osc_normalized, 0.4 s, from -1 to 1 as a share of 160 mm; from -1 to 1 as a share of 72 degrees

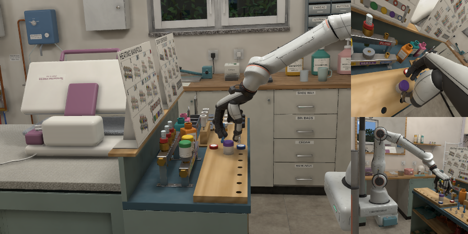R 526 -193 959, 1 1 -100, 71 -71 0, 50, tips 21 31 176, 34 102 178, 8 102 178, -14 57 94, -31 56 84. Base. Camera 450 1349 1435, 17 -95 -25, -98 -17 -5

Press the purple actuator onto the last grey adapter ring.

[0.005, 0.002, -0.047, 0.001, 0.001, -0.002, 0.27, 0.000, 0.000, 0.000, 0.000, 0.000, 0.000, 0.000, 0.000, 0.000, 0.000, 0.000, 0.000, 0.000, 0.000, 0.000, 0.000, 0.000, 0.000]
